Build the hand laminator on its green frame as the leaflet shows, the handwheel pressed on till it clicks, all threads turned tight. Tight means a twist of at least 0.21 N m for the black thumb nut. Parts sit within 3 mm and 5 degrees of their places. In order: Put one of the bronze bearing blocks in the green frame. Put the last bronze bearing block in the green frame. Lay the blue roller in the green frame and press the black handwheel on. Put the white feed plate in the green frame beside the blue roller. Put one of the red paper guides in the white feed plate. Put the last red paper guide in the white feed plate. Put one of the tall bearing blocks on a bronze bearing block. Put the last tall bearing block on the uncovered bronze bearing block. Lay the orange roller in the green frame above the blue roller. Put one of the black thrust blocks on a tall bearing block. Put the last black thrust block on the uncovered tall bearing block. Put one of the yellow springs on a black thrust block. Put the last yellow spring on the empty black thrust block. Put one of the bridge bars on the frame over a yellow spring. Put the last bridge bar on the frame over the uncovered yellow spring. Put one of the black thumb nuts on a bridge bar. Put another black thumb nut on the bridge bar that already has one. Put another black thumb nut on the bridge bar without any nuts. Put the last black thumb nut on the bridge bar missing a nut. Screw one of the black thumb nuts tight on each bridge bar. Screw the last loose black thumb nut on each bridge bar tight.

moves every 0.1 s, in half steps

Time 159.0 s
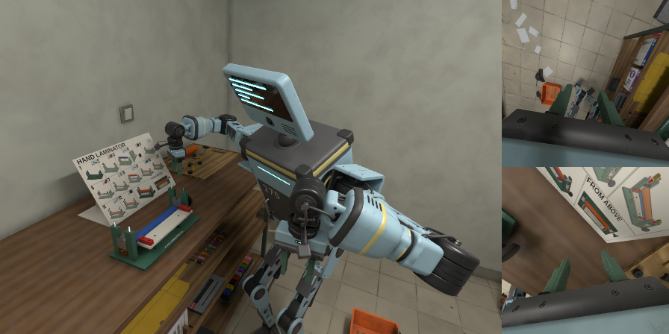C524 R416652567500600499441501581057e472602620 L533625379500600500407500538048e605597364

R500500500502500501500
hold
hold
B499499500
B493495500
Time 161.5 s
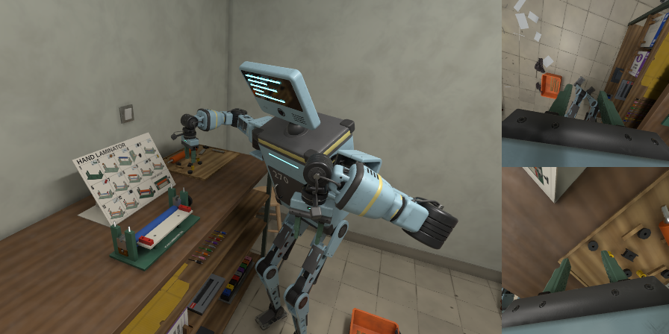C524 R423653611500600499434500575057e486602656 L546625414500600500407500537048e618597399

R452506583502478501500e500504500
R450508587502478501500e496506498
R450508587500476500500e487506495
R449508588503476499500
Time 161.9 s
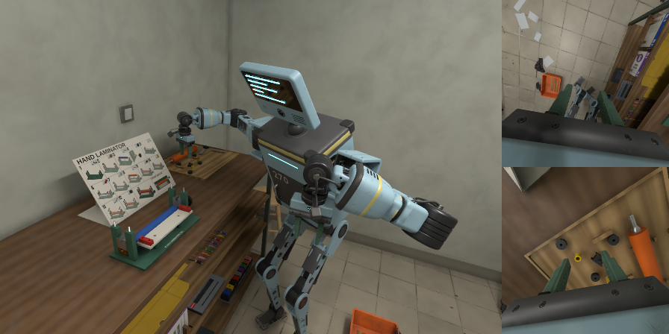C524 R413654629500600499423501563057e485602656 L546625414500600500407500537048e618597399

R449508588502476501500
R450514587502476501500
R452510583502476501500
R455508576502478501500
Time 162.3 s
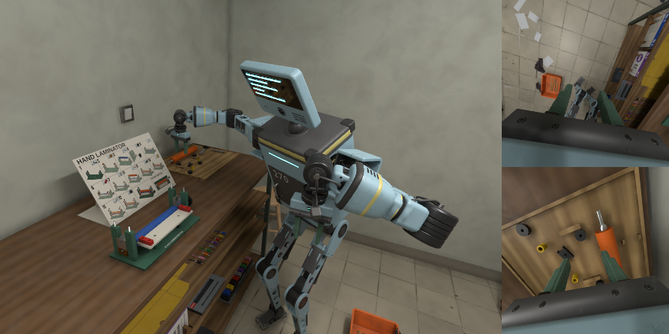C524 R402656648500600500413500549057e479602653 L546625414500600500407500537048e618596400

R461508565502482501500e462510478
R471506546502488501500
R481504528502492501500
R490500515
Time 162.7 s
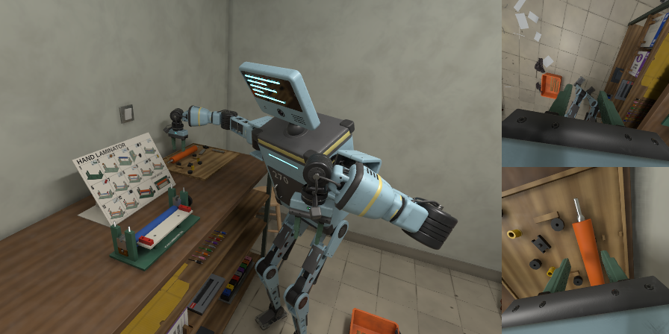C524 R396658659500600500408500540057e473604649 L546625414500600500407500537048e617597399

R497500505500498500500
hold
hold
hold
hold
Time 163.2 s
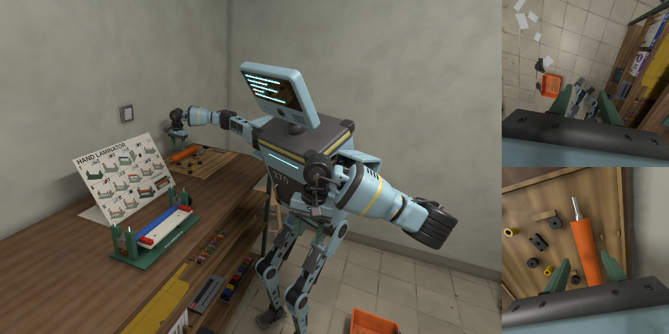C524 R396658660500600500408500539057e472604648 L546625414500600500407500537048e617597399

R504502514500500500495
R511506531
R519508551502500501500
R522514561
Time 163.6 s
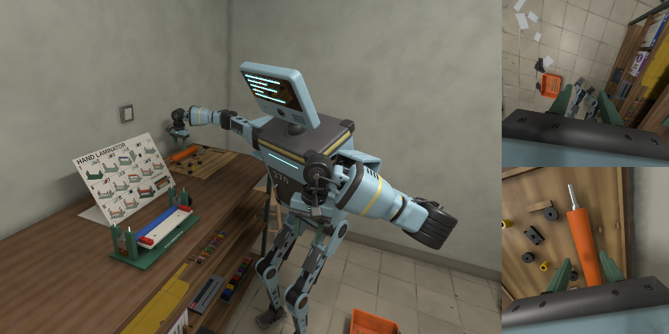C524 R397658664500600500408500539052e473603649 L546625414500600500407500537048e617597399

R518528552
R512542533
R503546515
R500544504
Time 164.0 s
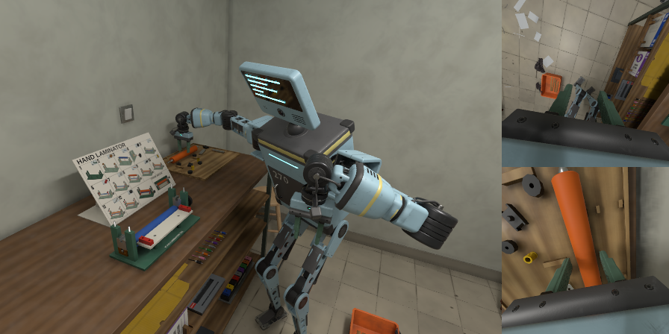C524 R401665674500600500408500539052e474604650 L546625414500600500407500537048e617597399

R500534500
R500524500
R500512500
hold
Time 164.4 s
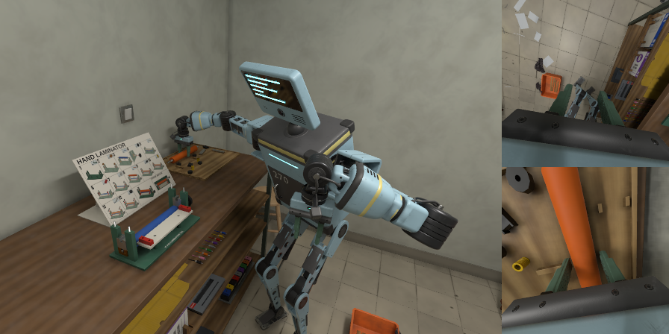C524 R401672674500600500408499539052e473604649 L546625414500600500407500537048e617597399

hold
R500500500500500500460
R500500500500500500460
R500500500500500500460
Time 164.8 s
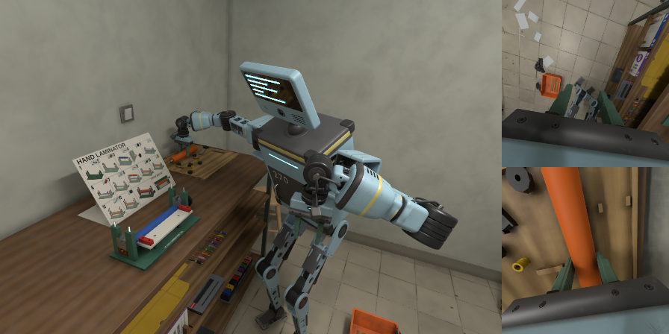C524 R401672674500600500408499539040e473604649 L546625414500600500407500537048e617597399

R500500500500500500490
R500500500500500500490
R500500500500500500490
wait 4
R500482500
R502464496
R512442481e525494518
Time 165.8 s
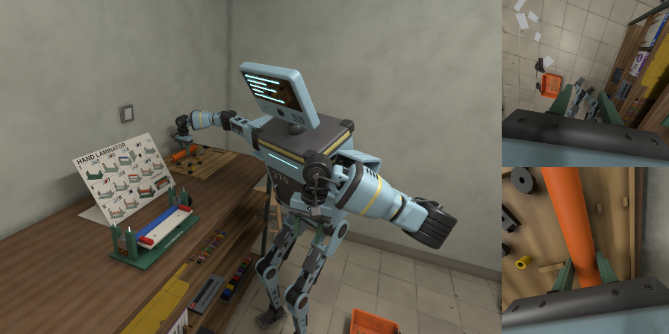C524 R401669674500600500408500539039e474604650 L546625414500600500407500537048e617597399

R522426462e543492525
R535430442e552490530
R547446423e561490530
R553458413e557492525
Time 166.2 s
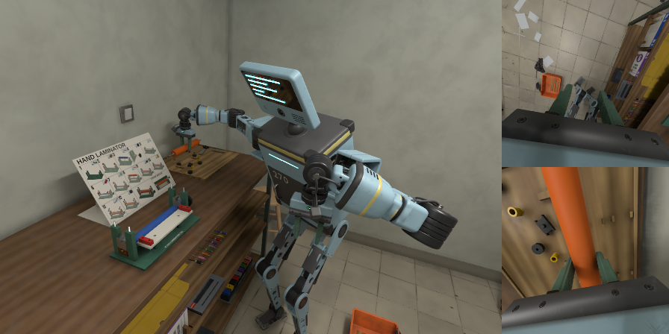C524 R408656662500600501408499539039e485602655 L546625414500600500407500537048e617597399

R554460406e551492520
R555462405e540494514
R553460404e527498510
R550462402
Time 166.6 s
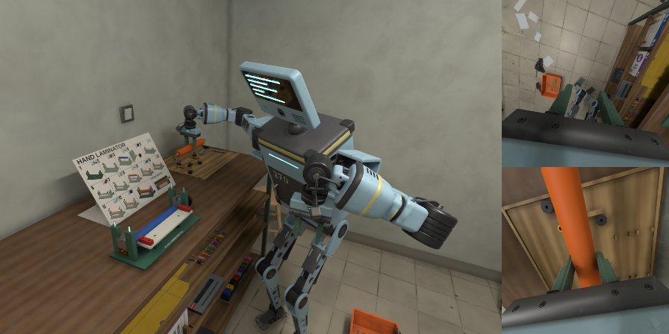C524 R419648642499600501408499539039e494601659 L546625414500600500407500537048e617597399

R546464400
R544466399
R542466395496498498500e483500493
R538468394e471508491
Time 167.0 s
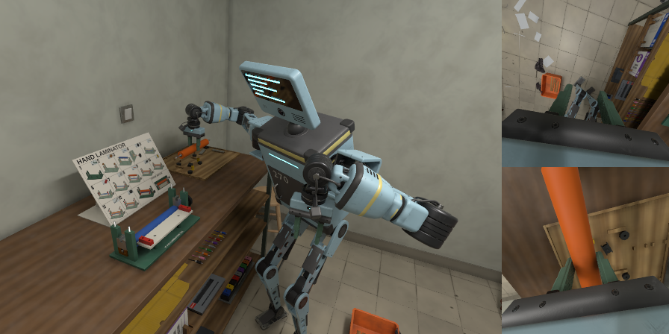C524 R428641621499600501408499539039e494600659 L546625414500600500407500537048e617597399

R535470392e457504484
R530472392e446500478
R529478389e434508472
R524476386
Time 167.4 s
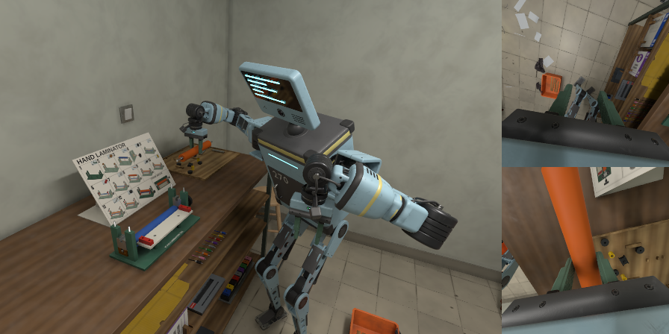C524 R435636598499600501408499539039e483601655 L546625414500600500407500537048e617597399

R520482386
R517486387
R512486387
R509490385
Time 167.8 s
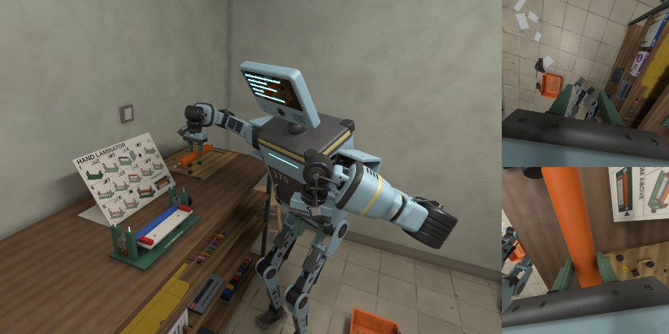C524 R438633574500600501408499538039e464602642 L546625414500600500407500537048e618597399

R504494385498500499500
R501496387
R498496388
R494498388e442504397
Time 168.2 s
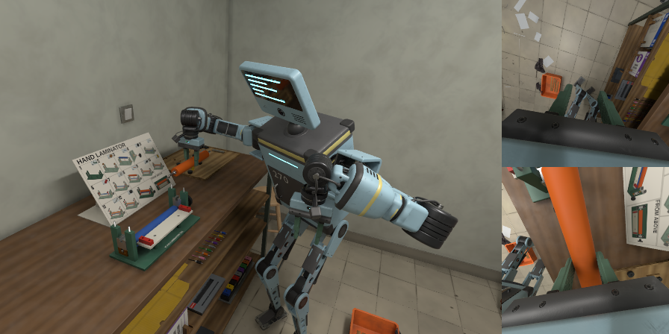C524 R438632550500600501408500539039e446605621 L546625414500600500407500537048e618597399

R489498388e452494398
R484496390e464474402
R481496390e473466402
R477496390e480470401
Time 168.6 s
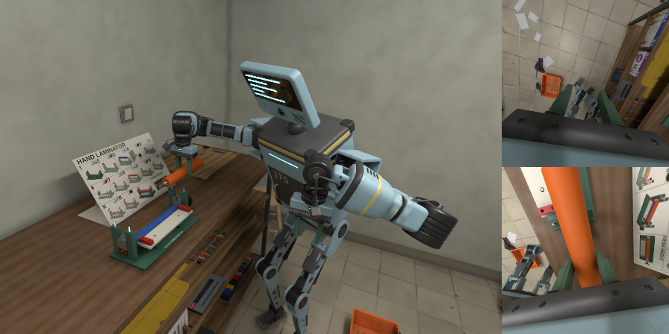C524 R434633526500600501408500539039e438601599 L546625414500600500407500537048e618597399

R472498390498498499500e487470400
R467496392e494470400
R465496395
R463496394
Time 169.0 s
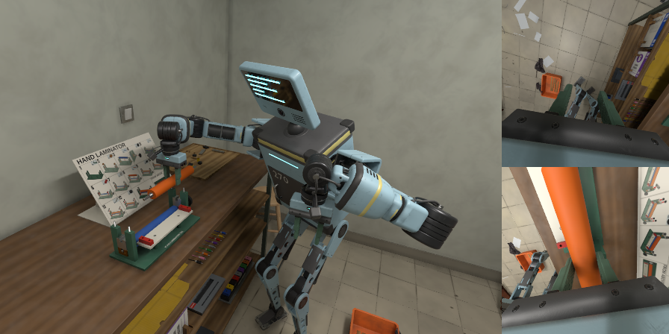C524 R428633505501600501407501538039e436596577 L546625414500600500407500537048e617597399

R460496395499500502500
R460498404
R465498416
R474502439
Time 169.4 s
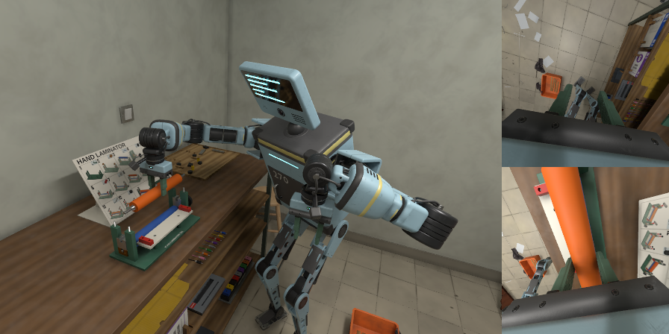C524 R419633482501600501408501538039e440594554 L546625414500600500407500537048e617597399

R481508463
R490506485
R495500497
hold
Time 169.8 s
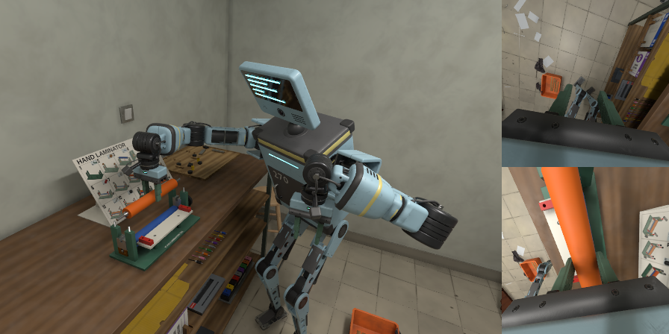C524 R417635476500600500407500538039e442595547 L546625414500600500407500537048e617597399

hold
R498506504
R495518504498500499500
R494536506
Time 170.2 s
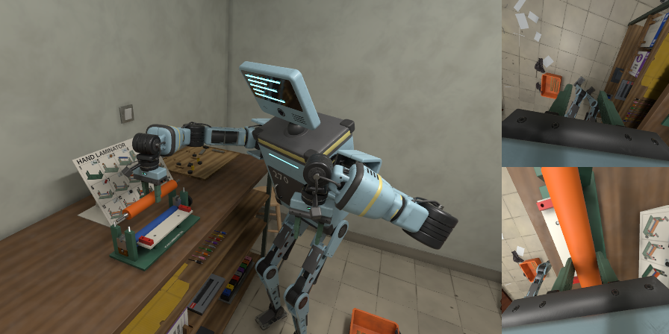C524 R416637477501600500407501538039e441596548 L546625414500600500407500537048e618597399

R496546503
R500552500
R500550500
R502538501
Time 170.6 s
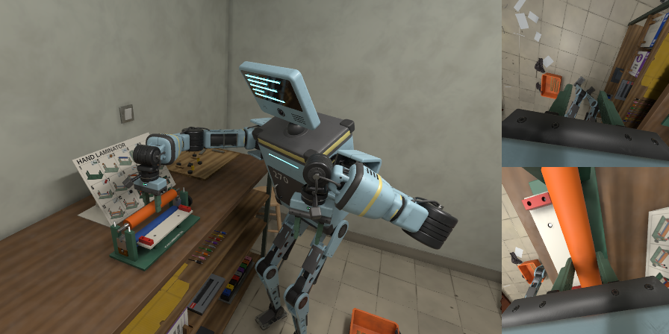C524 R416648477501600500407501538039e440602550 L546625414500600500407500537048e618597399

R502524501
R502508501
hold
hold
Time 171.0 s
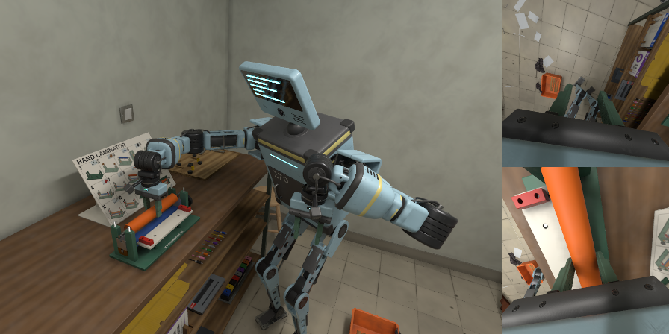C524 R416652477501600500407501538039e440604550 L546625414500600500407500537048e618597399

hold
R503502499
R504510500502502501500
R504514500
R503512499
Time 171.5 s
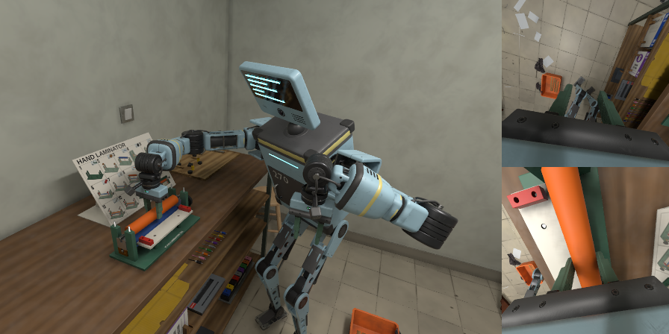C524 R416654477500600500408500539039e440605550 L546625414500600500407500537048e618597399

R500510500
R499508502
R500504500
hold
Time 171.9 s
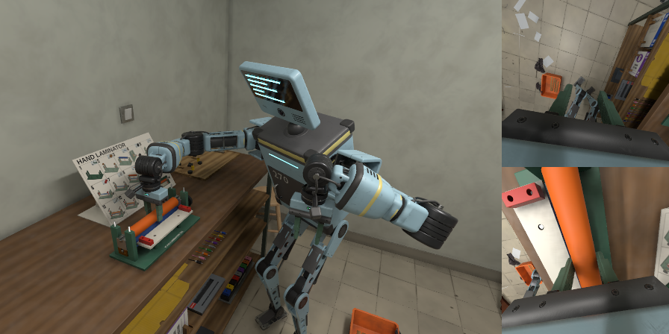C524 R416657477501600501408500538039e440606550 L546625414500600500407500537048e618597399

R500498500
hold
R500502500499500502510
R500502500499500502508
hold
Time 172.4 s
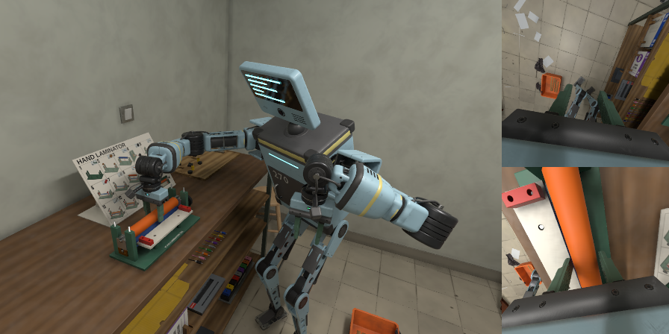C524 R417657477500600501408500538048e440606550 L546625414500600500407500537048e618597399

hold
hold
hold
R500482500
R500462500
